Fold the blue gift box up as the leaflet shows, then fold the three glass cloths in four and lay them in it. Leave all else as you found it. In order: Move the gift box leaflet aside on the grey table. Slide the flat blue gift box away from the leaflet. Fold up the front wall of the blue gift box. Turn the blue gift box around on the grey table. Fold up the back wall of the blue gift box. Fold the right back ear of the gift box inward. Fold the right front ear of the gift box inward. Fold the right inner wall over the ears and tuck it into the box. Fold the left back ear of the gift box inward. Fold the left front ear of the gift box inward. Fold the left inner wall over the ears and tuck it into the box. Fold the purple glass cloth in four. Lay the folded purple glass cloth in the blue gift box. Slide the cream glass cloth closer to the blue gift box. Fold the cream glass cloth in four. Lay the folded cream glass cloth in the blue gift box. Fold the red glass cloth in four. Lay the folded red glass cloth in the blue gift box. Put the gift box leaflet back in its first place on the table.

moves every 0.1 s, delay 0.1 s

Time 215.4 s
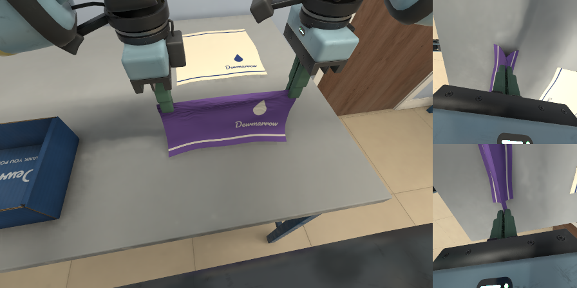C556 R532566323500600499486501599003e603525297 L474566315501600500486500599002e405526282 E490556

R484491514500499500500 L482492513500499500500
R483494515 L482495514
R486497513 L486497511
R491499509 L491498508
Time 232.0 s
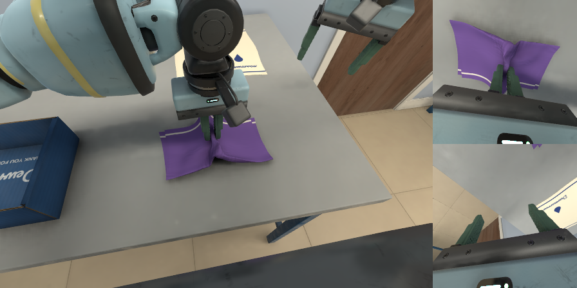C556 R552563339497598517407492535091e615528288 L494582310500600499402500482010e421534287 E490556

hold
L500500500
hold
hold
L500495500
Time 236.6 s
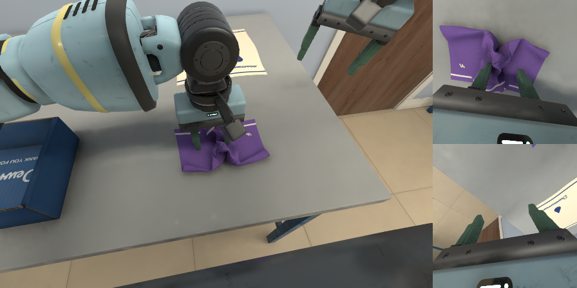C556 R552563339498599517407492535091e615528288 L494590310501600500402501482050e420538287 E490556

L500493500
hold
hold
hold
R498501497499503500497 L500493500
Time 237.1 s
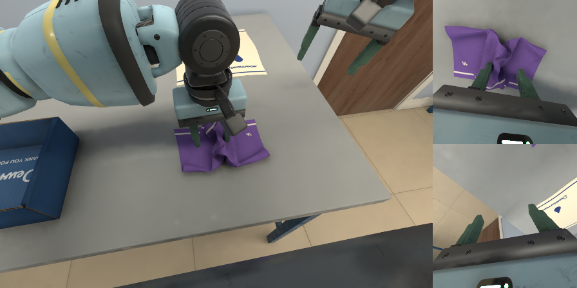C556 R552563339497598517407492535091e615528288 L494588310501600500402501482050e420537287 E490556

R496501494499505500494 L500484500500501500500
R493501492499507501500 L498476499500504500500
R492501490499510501497 L496474498500507500500
R491502489498511501500 L492480496500511500500
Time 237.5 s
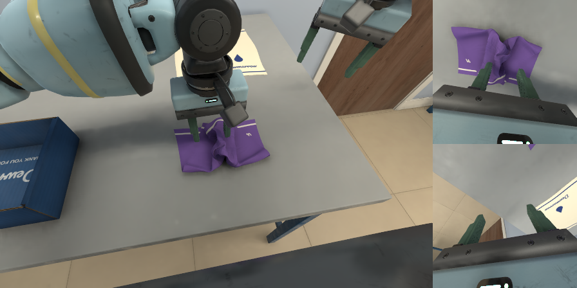C556 R550563337498599516409492541085e615528289 L494582310501600500401501484050e420534287 E490556

R491502489498510501497 L490488495500515500500e490493497
R491502488498510500500 L489492495500517500500e490494497
R492502488498510500497 L490493495501518500500
R492502489498510501500 L490493495500518500500
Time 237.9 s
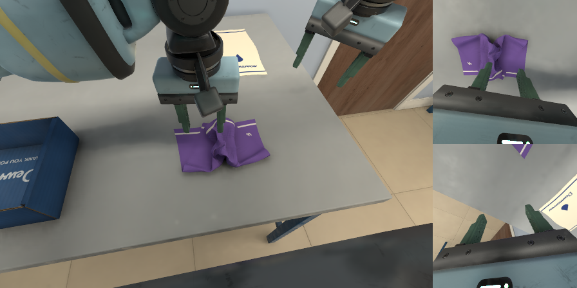C556 R547564332500599514417492556079e613527290 L490575308501600500400501505050e416530286 E490556

R491502489498511501497 L490493495500517500500
R491502489498511501500 L490493495500517500500
R491502489498510501497 L489493495500517500500
R492502489498510501500 L489493495500517500500
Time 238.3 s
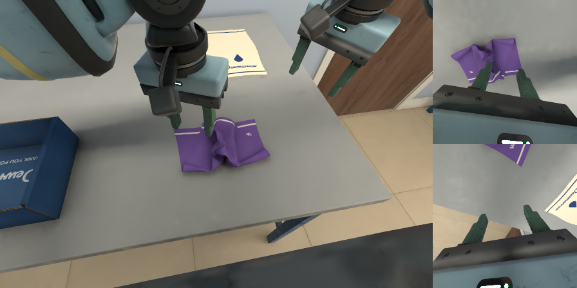C556 R543565327501599511428493569073e611527291 L485571306501600500405501532050e412530285 E490556

R492502489498510500497 L489493495501517500500
R491502489498510500500 L490494495501517500500
R491501489498510501497 L490496495500517500500e491497496
R492501489498511501500 L491498495500517500500e491497496
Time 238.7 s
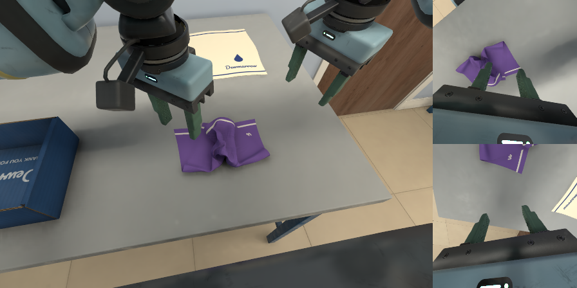C556 R539566323502600508439495579067e609526293 L481568304501600500417501556050e408529283 E490556

R491502488498511501496 L491499495500517500500e492496496
R491502488498510501500 L491500496500517500500e492497496
R491501489499510501497 L491500496500517500500e492498496
R491502489498510500500 L491500495500518500500
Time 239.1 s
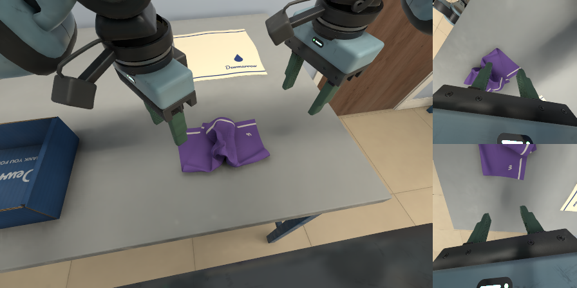C556 R535566318501600505453496588060e607526294 L477568302501600500434501575050e403528281 E490556

R491502489498510500497e494496503 L491500495501518500500
R491502489498510501500e495495502 L491500496501517500500
R491501489498511501497 L491500496500517500500
R492502489498511501500 L491500495500517500500e493495495
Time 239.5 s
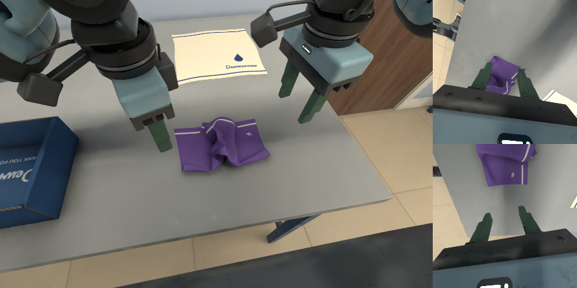C556 R531567313501600503467498594054e605524295 L473568300501600500457500590050e399529279 E490556

R492503489498510501500 L491501495500516501500e492490494
R493501491499507500500 L494500497500513500500e493493495
R495501494499505500500 L496500498500509500500e495498497
L497500499
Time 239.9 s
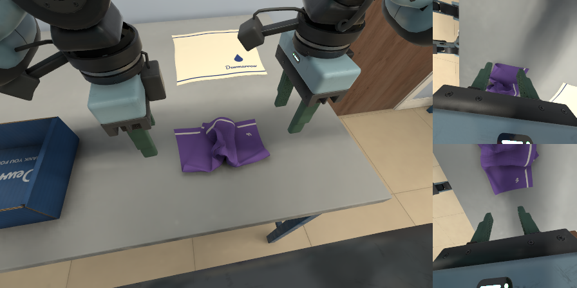C556 R528568308501600500481500598051e603524297 L469568298500600500479500598050e396527277 E490556

L499500500500501500500
R500499500
hold
R500500501500500500497
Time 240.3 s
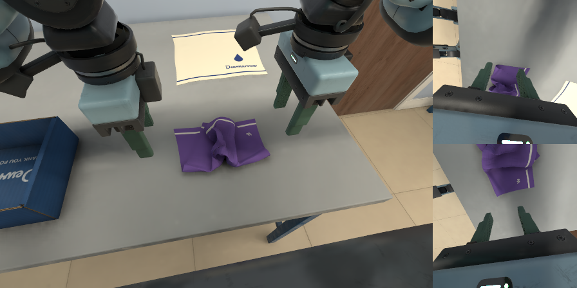C556 R527568307500600500484501599051e602524297 L469568298501600500483500599050e395526277 E490556

R498503504500501500497 L502503504
R496506507 L504506509500499500497
R494510511500501500500 L505510514500498500500
R492512513500502500500 L506512517500497500500
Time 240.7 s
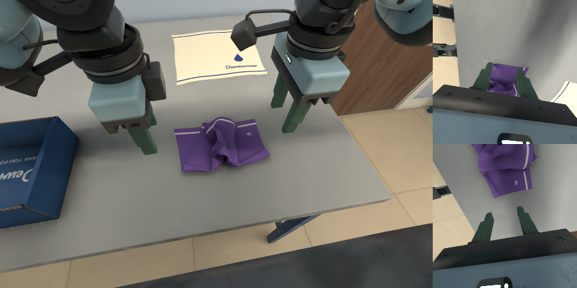C556 R526569310500600500485501599048e601524298 L470569300500600500482501598047e396527278 E490556

R491512515 L507512518500497500500
R491512515500502500496 L507512518500497500497
R492513515 L506512517500497500500
R492513515501502500500 L506512518500498500500
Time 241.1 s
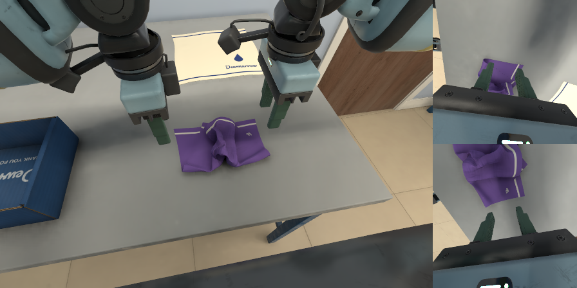C556 R522575316501600499488501599044e597527300 L473575308500600499478501598044e401530280 E490556

R492513514501502500500 L507513518500498500500
R492514513 L507514517501497500500
R493517511500501501500e494505503 L505516514
R494519508500501500497 L505518511500499500497
